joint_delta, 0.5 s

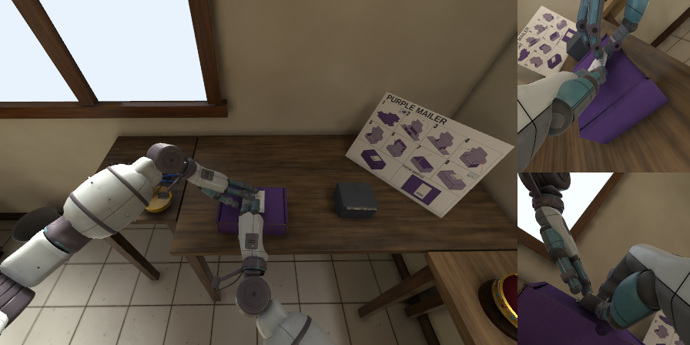R joints -1 12 -42 115 92 47 -97, 515 22 102, 85 -5 -53, 53 -3 85, 0, tips 22 50 152, 30 66 154, 6 68 153. L joints 40 42 -41 102 75 -65 -61, 605 142 57, 21 -2 -98, 2 100 -2, 36, tips 72 -128 92, 37 -178 118, 6 -191 124. Torso joints 551. Base. Head 0 49. Camera 130 0 728, 66 0 -75, 0 -100 0

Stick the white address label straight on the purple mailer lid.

R501500500500501499499500t501507498i500492497m500499499 L499497495494492502498498t500500500i500502502m500503503 B500500500
